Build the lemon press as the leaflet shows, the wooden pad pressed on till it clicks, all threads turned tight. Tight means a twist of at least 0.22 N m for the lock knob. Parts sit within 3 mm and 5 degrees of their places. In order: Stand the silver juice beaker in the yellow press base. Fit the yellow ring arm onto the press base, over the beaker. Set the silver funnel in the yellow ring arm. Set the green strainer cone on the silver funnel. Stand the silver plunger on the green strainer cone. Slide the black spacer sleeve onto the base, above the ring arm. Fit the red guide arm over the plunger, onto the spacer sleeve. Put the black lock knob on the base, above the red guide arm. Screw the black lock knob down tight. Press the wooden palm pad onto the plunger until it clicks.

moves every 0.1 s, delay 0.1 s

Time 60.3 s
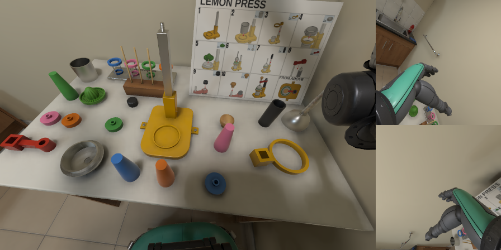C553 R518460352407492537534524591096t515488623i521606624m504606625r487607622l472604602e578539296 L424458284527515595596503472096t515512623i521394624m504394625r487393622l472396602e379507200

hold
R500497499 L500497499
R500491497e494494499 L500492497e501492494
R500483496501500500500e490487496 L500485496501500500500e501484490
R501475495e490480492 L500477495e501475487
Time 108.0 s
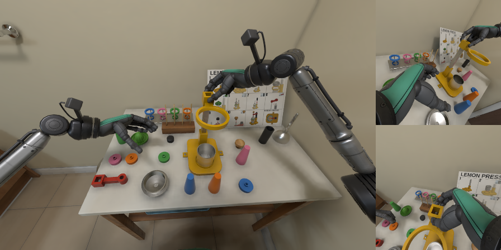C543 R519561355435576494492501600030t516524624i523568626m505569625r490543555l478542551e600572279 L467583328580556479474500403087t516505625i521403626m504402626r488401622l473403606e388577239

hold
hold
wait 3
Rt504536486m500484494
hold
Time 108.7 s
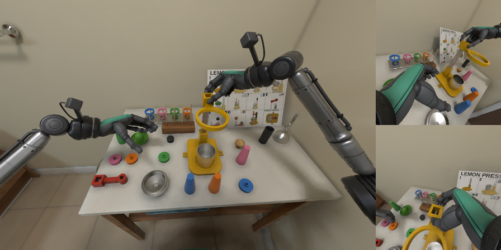C543 R519562355435576494492501600030t515524624i523568626m505569625r490543555l478542551e600572279 L467583328580556479474500403087t516505625i521403626m504402626r488401622l473403606e388577239

hold
hold
R501504500
R501510500
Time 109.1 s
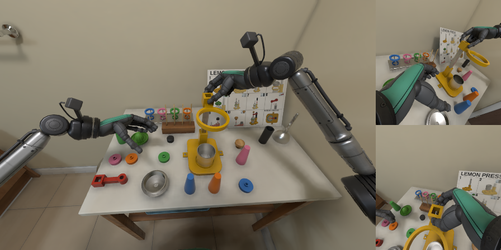C543 R519562355435576494492501600030t515524624i523568626m506569625r490543555l478542551e600572279 L467583328580556479474500403087t516505625i521403626m504402626r488401622l473403606e388577239

R501520500
R500528500
R501534500
R501535500500501499500
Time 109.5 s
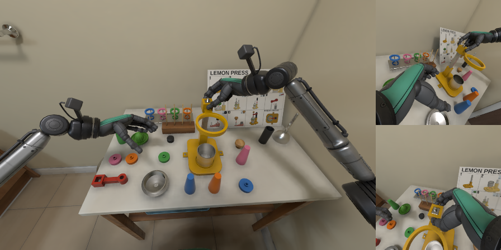C543 R519569355435576494492501600030t515524624i523568626m506569625r490543555l478542551e601575276 L467583328580556479474500403087t516505625i521403626m504402626r488401622l473403606e388577239

R501536499
R501536499
R500535500
R500532500499500500500
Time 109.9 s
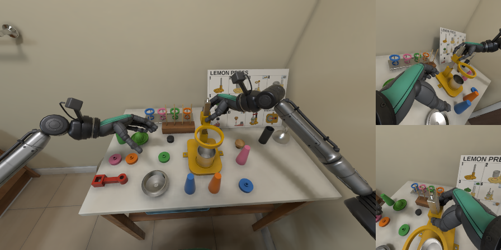C543 R519584355435576494492501600030t515524624i524568626m506569625r490543555l478542551e601580270 L467583328580556479474500403087t516505625i521403626m504402626r488401622l473403606e388577239

R500526500
R501519499
R501512499
R501507499
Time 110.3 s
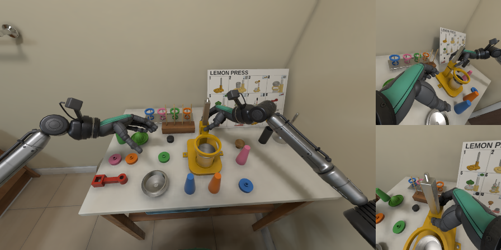C543 R519595355435576494492501600030t515524624i524568626m506569625r490543555l478542551e601583267 L467583328580556479474500403087t516505625i521403626m504402626r488401622l473403606e388577239

R500503500
hold
hold
hold
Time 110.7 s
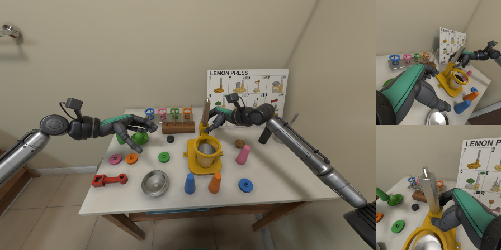C543 R519597355435576494492501600030t516524624i524568626m506569625r490543555l478542551e601583267 L467583328580556479474500403087t516505625i521403626m504402626r488401622l473403606e388577239

Rt502519495i499490497m500492497
Rt500501500i500500501m500499500
Rt500499500i500501500m500501500
Rt500499500i500502500m500502500
Rt500499500i500502500m500502500
Rt500498500i500503500m500503500
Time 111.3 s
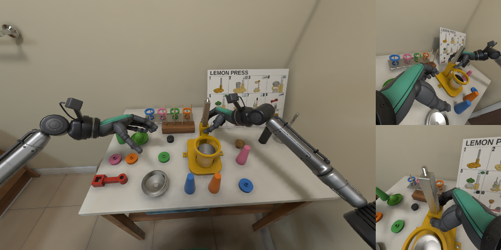C543 R519597355435576494492502600035t516521625i524571626m506571625r490543555l478542551e601583267 L467583328580556479474500403087t516505625i521403626m504402626r488401622l473403606e388577239

Rt499492500i500507500m500508500r500498504l500499503
Rr500499503
Rt499496500m500504500r500498507l501498506
Rr500499504l500499504
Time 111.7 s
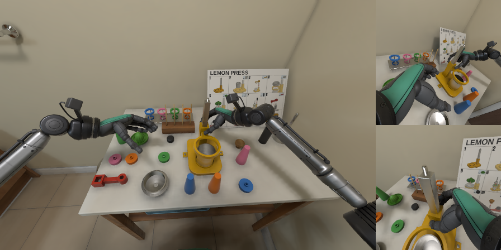C543 R519597355435576494492502600049t515514625i524577626m506578625r490542559l478541553e601583267 L467583328580556479474500403087t516505625i521403626m504402626r488401622l473403606e388577239

Rl500500503
Rr500500502l500500502
R501498500t500499500i500502500m500502500r500500502
R504494500t500493500i500508500m500508500
R509489500t500488500i500513500m500513500r500500502l501500501
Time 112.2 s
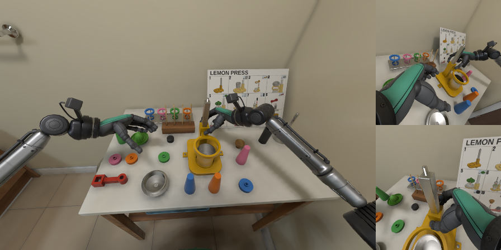C543 R519597355435576494492502600049t515515625i524578626m506579625r490541563l478540558e601583267 L467583328580556479474500403087t516505625i521403626m504402626r488401622l473403606e388577239

R516481500t500483500i500517500m500516500
R523474500501499499500t500482499i500517499m500517500r500500502
R528470494502496497500t500487499i499510500m500513500l500499501
R529471486503493494500i500507499
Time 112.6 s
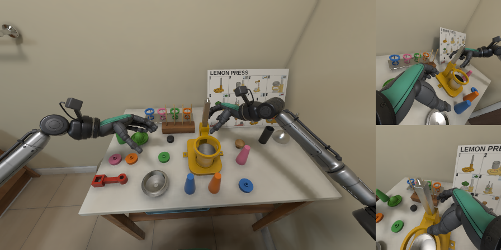C543 R525590355436576494492501600085t515497625i524597626m506596626r490541565l479540559e604580266 L467583328580556479474500403087t516505625i521403626m504402626r488401622l473403606e388577239

R525473474504489492500e526474486
R517478464506487490500
R503484458506485489500
R488493455506485489500
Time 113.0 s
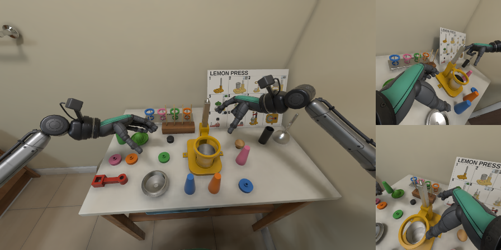C543 R535580346445583491479496598096t515490624i524604625m506603626r490541566l479539560e614570261 L467583328580556479474500403087t516505625i521403626m504402626r488401622l473403606e388577239

R473502458506485489500
R462509462506485489500
R455513467505486490500
R452516471505487491500
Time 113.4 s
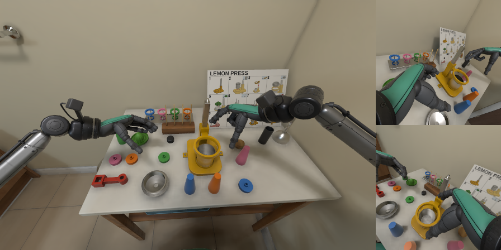C543 R527581329461592490459493591096t515491624i524604625m506604626r490541566l479539560e617568259 L467584328580556479474500403087t516505625i521403626m504402626r488401622l473403606e388577239

R450519474505488491500
R450521477505488491500
R449522480504489491500
R449523482504489492500
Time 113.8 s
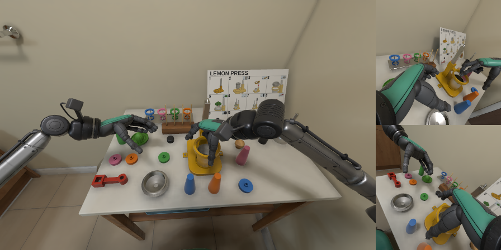C543 R508588318476597491443493582096t515491624i524604625m506604626r490541566l479539560e605576269 L467584328580556479474500403087t516505625i521403626m504402626r488401622l473403606e388577239

R449524485505490493500
R450525487505490493500
R451525489504491493500
R454524491503492494500
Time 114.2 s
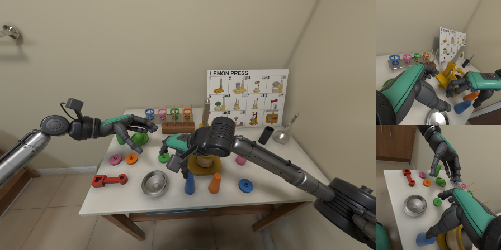C543 R488598311488599494431496572096t515491624i524604625m506604626r490541566l479539560e588584278 L467584328580556479474500403087t516505625i521403626m504402626r488401622l473403606e388577239

R464519494503494496500
R477513496502496497500
R490506498501498499500
Lt501497500
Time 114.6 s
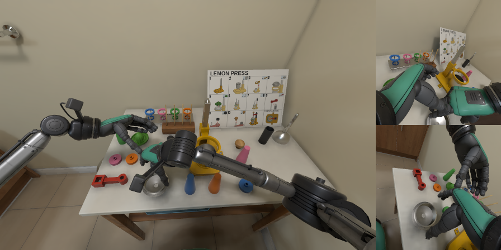C543 R473607309496600497424499565096t515490624i524604625m506604626r490541566l479539560e574587282 L467584328580556479474500403089t514507624i521403626m504402626r488401622l473403606e388577239

hold
R500499501
Lt502497501
Ri499499500
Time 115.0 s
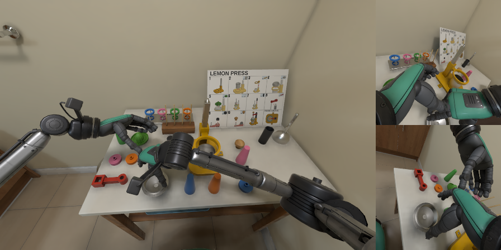C543 R472607308495600497424498565096t515490624i524604625m506604626r490541566l479539560e573588282 L467583328580556478474500404086t514503624i521403626m504402626r488401622l473403606e388577240

R500499500
Lt501501500
Lt500502499
Ri500501500 Lt500503499
R500500500
R500504500i501500500 Lt499503500
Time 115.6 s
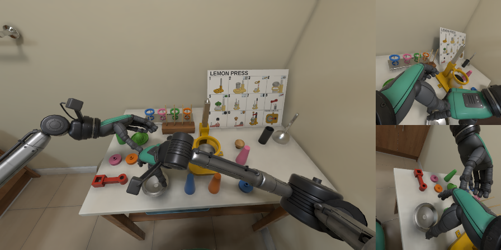C543 R472607308495600498424498565096t515491624i523604625m506604626r490541566l479539560e573588282 L467584328580556478474500403084t516502625i521403626m504402626r488401622l473403606e388577239

R500510499 Lt499504500
R500519499 Lt499503500
R500525498
R500526499 Lt500499500
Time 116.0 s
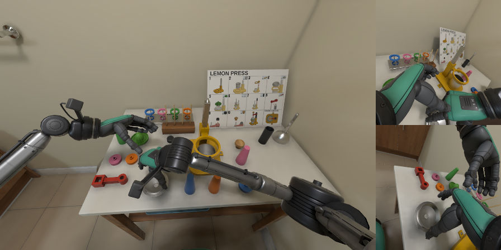C543 R472613308495600497424498565096t515491624i524603625m506604626r490541566l479539560e573589281 L467584328580556478474500403088t515506625i521403626m504402626r488401622l473403606e388577239

R500522499
R500516499
R499509499
R500504500
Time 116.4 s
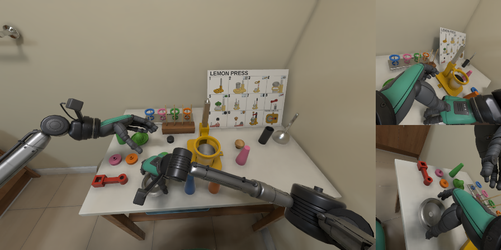C543 R472621308495600497424498565096t515491624i524603625m506604626r490541566l479539560e575591278 L467584328580556479474500403087t515505625i521403626m504402626r488401622l473403606e388577239

R500501500
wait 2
R500500500t500506501i500493501m500496500
hold
Rt500505500i500495500m500496500
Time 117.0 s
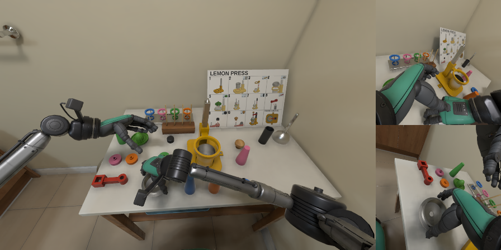C543 R472621308495600497424498565092t515494625i524599626m506602626r490541566l479539560e575591277 L467584328580556479474500403087t515505625i521403626m504402626r488401622l473403606e388577239

R500500500t500503500i500497500m500496500
Rt500503500i500497500m500496500
Rt500504500i500496500m500496500
R500500500m500496500
Rt500504500i500502500m500496500
Rt500499500m500495500
Rt500501500i500499500m500500499
R500498500t500507501i499495500m500497500r500500499l500500499
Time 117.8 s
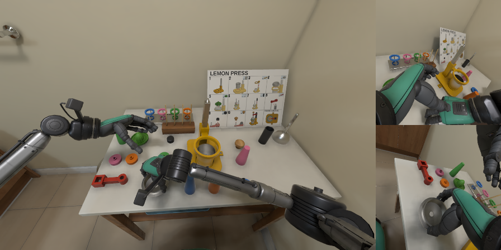C543 R472622308495600497424498565081t515499624i524596626m506594626r490541566l479539560e575591277 L467584328580556479474500403087t515505625i521403626m504402626r488401622l473403606e388577239

R500497500t501515501i499492501m500495500r500500497l501500497
R500496500t501518501i499492501m500492500
R500497500r500500497
R500495500i500491500r500500497l501500497
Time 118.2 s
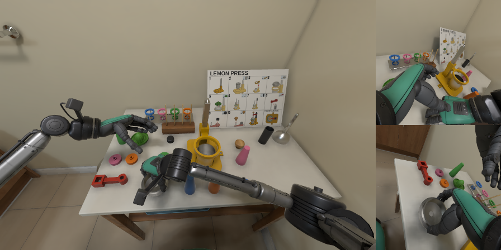C543 R472621308495600497424498565077t515502625i524593626m506593625r490540564l479539557e575591277 L467584328580556479474500403087t515505625i521403626m504402626r488401622l473403606e388577239

R500494500t500515500
R500492500r500500497
R500492500r500500497l500500498
hold
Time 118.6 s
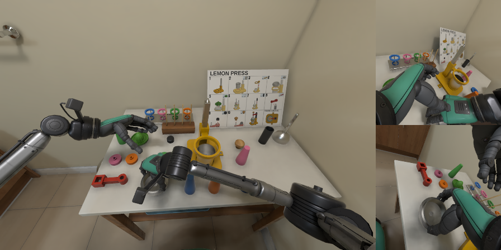C543 R472618308495600497424498565077t515501625i524593625m506593625r491540560l480539554e574591278 L467584328580556479474500403087t515505625i521403626m504402626r488401622l473403606e388577239

Ri499492501r499501497l500501498
hold
hold
R502496493r500501499l500501499
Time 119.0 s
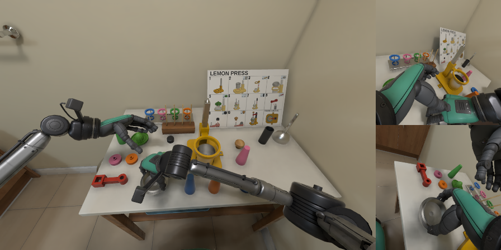C543 R472618308495600497424498565077t515501625i524593626m506593625r490541557l479540552e574590278 L467584328580556479474500403087t515505625i521403626m504402626r488401622l473403606e388577239

R506490485e506498500
R512481476e511497500
R517472472501499499500r500501499l500501499
R522464476
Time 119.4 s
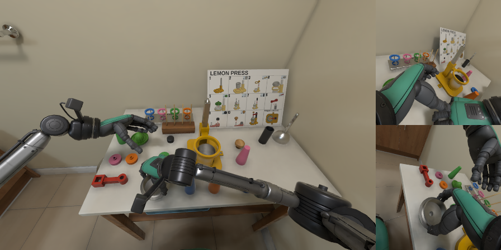C543 R475612301495600498424498565077t515501625i524593626m506593625r490542557l479541551e577590278 L467583328580556479474500403087t515505625i521403626m504402626r488401622l473403606e388577239

R526458485
R530455497500499500500
R532456507500499499500
R532458517501498499500
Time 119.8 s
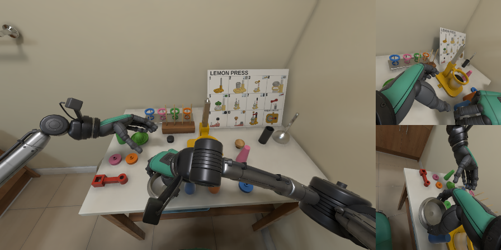C543 R486596297495600499423497564077t515501625i524593626m506593625r490542556l478542551e583586279 L467583328580556479474500403087t515505625i521403626m504402626r488401622l473403606e388577239

R533462524501498499500
R534467531501498499500
R534473535501498499500
R534481539501498499500
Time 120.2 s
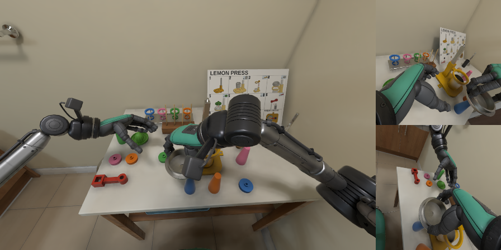C543 R499581307497600500421497561077t515501625i524593626m506593625r490542556l478542551e591578282 L467583328580556479474500403087t515505625i521403626m504402626r488401622l473403606e388577239

R535490541501498499500
R534502542502498499500
R532512540502498499500
R527520533502498499500
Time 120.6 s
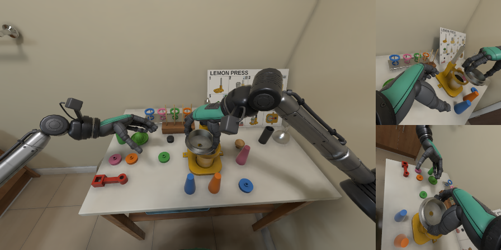C543 R513579324498600502419497559077t515502625i524593626m506593625r490542556l478542551e600572279 L467583328580556479474500403087t515505625i521403626m504402626r488401622l473403606e388577239

R521524526
R512521515501499499500
R505513507
R501506501
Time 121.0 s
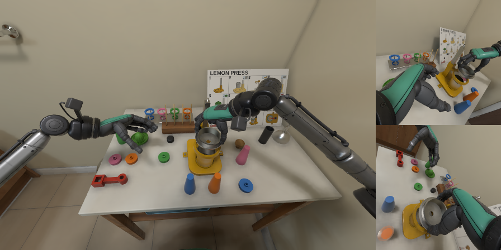C543 R520587333499600503418497557077t515502625i524593626m506593625r490542556l478542551e604573274 L467583328580556479474500403087t515505625i521403626m504402626r488401622l473403606e388577239

hold
hold
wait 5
R499501500
R499504500500500501500
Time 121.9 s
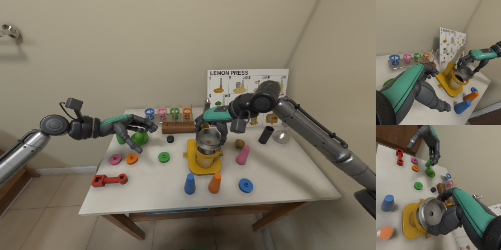C543 R520588333499600504418497557077t515502625i524593626m506593625r490542556l478542551e604573274 L467583328580556479474500403087t515505625i521403626m504402626r488401622l473403606e388577239

R499508500
R499511500500500501500
R499513499
R499513500
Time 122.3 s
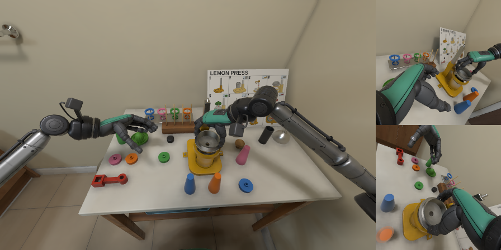C543 R520592333498600503418497557077t515502625i524593626m506593625r490542556l478542551e604574273 L467583328580556479474500403087t515505625i521403626m504402626r488401622l473403606e388577239

R500512500
R500511500
R500508500
R500505500
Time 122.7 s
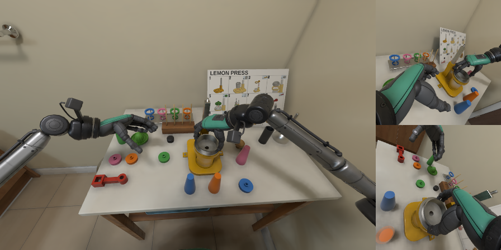C543 R520597333498600503418496557077t515502625i524593626m506593625r490542556l478542551e605575271 L467583328580556479474500403087t515505625i521403626m504402626r488401622l473403606e388577239

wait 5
Rt500507500i500496500m500496500
R500500499t501500500i500500501m500499500
Rt500499500i500501500m500501500
Rt500499500i500502500m500502500
R500500500t500498500i500502500m500503500
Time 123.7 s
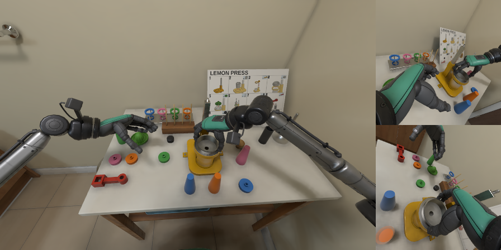C543 R520597333498600504418496557081t515499624i524595626m506595625r490542556l478542551e605576271 L467583328580556479474500403087t515505625i521403626m504402626r488401622l473403606e388577239

Rt500498500i500503500m500503500
Rt500493500i500505500m500506500r500500503l500499503
Rt500492500r500499504
Rt500493499i500503500r500497504l501498506
Rt500499500r500499505l500499503
hold
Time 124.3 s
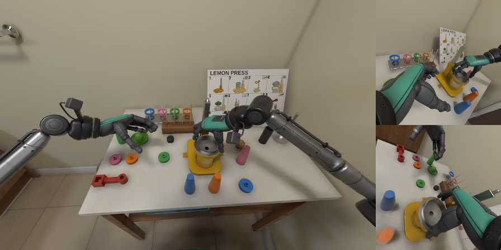C543 R520598333498600503418496557096t515491624i524601626m506601625r490541560l478540554e605576271 L467583328580556479474500403087t515505625i521403626m504402626r488401622l473403606e388577239

Rt500502501r500500504l500500502
hold
Rr500500502 Li500498500r500502500
Rl500500502 Lt500503500i501496500m501497500r500518498l500506502
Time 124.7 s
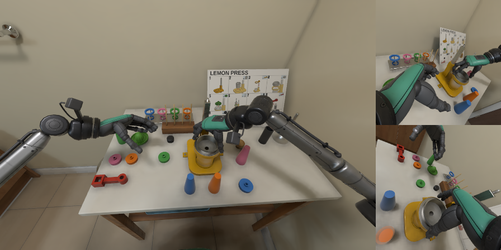C543 R520598333498600504418496557095t515492624i524601626m506601625r490540565l478540557e605576271 L467583328580556479474500403087t515505625i521403626m504402626r488401622l473403606e388577239

Rr500500501 Lt500506499i502494499m501494500r501547482l503534501
Lt500507499i502494499m502493500r502554458l506555481
Rl501499501 Li502496499m501494500r502536451l506548456
Lr501513467l501521455
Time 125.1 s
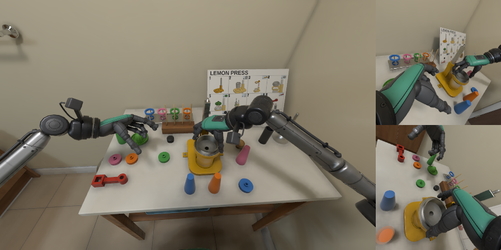C543 R520598333498600504418496557094t515492624i524601626m506601625r490540566l478540559e605576271 L467583328580556479474500403096t515510624i523396625m505397626r488447604l477439607e388577239

Lr501502487l500503473
Lr500500497l501500492
Lr500500495l501500496
Lr500499496l501500498
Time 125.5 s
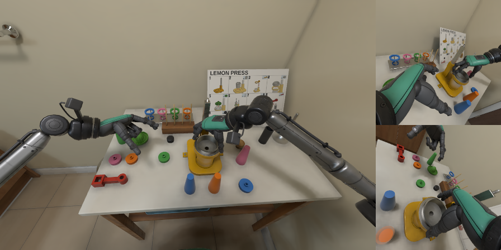C543 R520598334498600504418496557094t515492624i524601626m506601625r490540566l479539560e605576271 L467583328580556479474500403096t515512623i524394624m506394626r490460570l478462562e388577239

Lr500500498l500499498
Lr500500499
R500499500 L499499500t500498501i500502501m500503500
R500494500 L497497503500499502500t500495502i500505502r500500499
R500486499 L494494508501498505500t500498501i500502501
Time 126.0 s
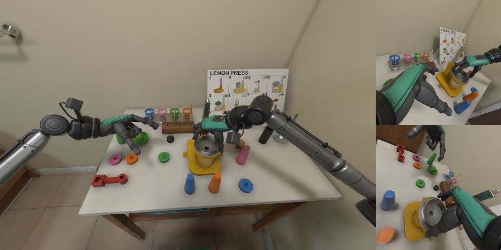C543 R520597334498600504418496557094t515492624i524601626m506601625r490540566l479539560e605576271 L467583328580556479474500403096t515512623i524395624m506394626r490460566l479461560e388577239

R501474499 L489492516502497511500
R502465498499501501500 L485492522502496515500
R505461497498504504500 L482496528502494517500
R510462495497507507500 L481501530502494518500
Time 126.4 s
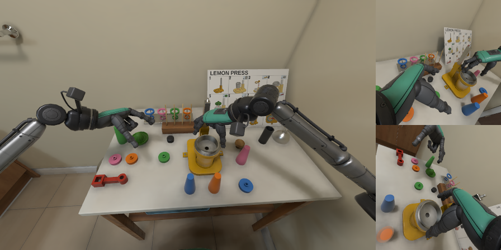C543 R520588333498600503418496558094t515492624i524601626m506601625r490540566l479539560e605573273 L463581334572567483478499402096t515510624i524398625m506396626r490460566l479461560e387574244

R515464494495510510500 L481507530502494518500
R519467495494512512500 L482512529503494519500
R522470497493513513500 L483518527503494519500
R524473500493513513500 L484521526503494519500
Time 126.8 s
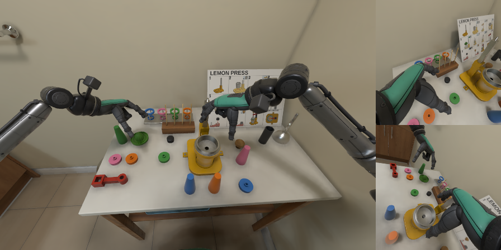C543 R525574331485599498427490568094t515492624i524601626m506601625r490540566l479539560e609569271 L454584346555583490487496401096t515510624i524398626m506396626r490460566l479461560e389570254

R526475504493513513500 L486524524503494518500
R528478507493513513500 L487527522503494518500
R529480510493513513500e513491483 L489530519503493519500
R529482511493513513500 L490531517503493519500
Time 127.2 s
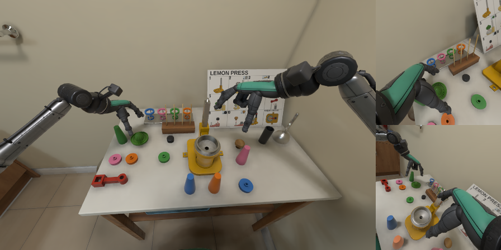C543 R534563332466594493444485581094t515492624i524601626m506601625r490540566l479539560e615566264 L447594356532595496496498400096t515510624i524398626m506396626r490460566l479461560e393570260

R530484512494514513500 L492532515503494518500
R530486513494514513500 L493531513502495517500
R530487514493513512500 L495525509502496513500
R530488514493513512500 L497517506502497509500e506501505
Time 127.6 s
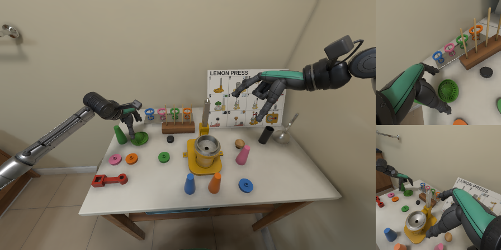C543 R546556337448585493463485592094t515492624i524601626m506601625r490540566l479539560e619564257 L443607363508600501505501400096t515510624i524398626m506396626r490460566l479461560e398572264

R530489513493513513500
R529489513494514513500
R529490514494514513500 L500500499
R528491514493513513500
